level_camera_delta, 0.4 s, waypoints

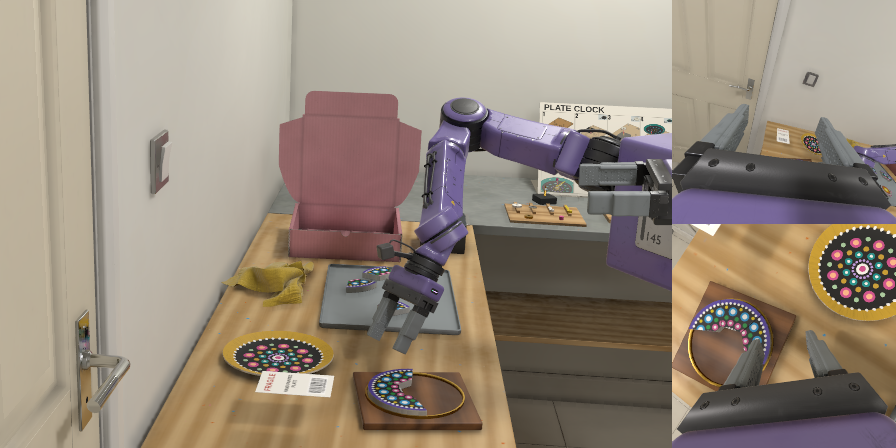R 118 669 1595, -41 86 -31, -60 0 80, 60. L 347 302 1248, -99 7 12, 11 -12 99, 94. Camera 742, 1 28 96, 100 -4 0

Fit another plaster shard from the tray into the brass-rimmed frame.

R486489658492507510500 L500500500500500500500
